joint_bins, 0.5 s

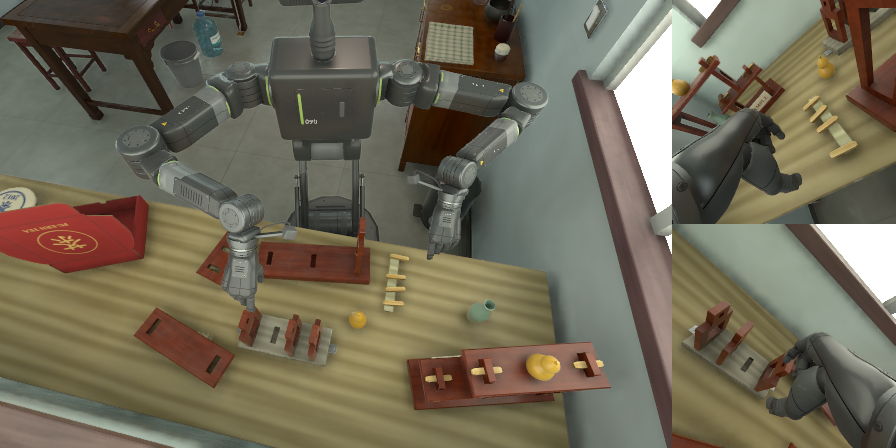R joints 96 40 -92 98 -122 77 -109, 568 -168 190, 0 -1 -100, 99 -14 0, 38, tips 15 11 124, 15 83 126, 6 44 75, -10 40 66, -21 39 60. L joints 78 79 -82 128 59 -59 45, 417 291 136, 0 1 -100, -98 21 0, 38, tips 15 -10 125, 15 -83 125, 6 -44 74, -10 -40 66, -21 -39 60. Torso joints 288. Base. Camera 827 25 947, -51 0 -86, 2 100 -1

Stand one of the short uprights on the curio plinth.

127 50 129 37 129 128 127 100 128 128 128 128 128 128 128 128 128 128 128 128 128 128 128 104 140 116 105 125 174 101 101 128 128 128 128 128 128 128 128 128 128 128 128 128 128 128 128 128 128 128
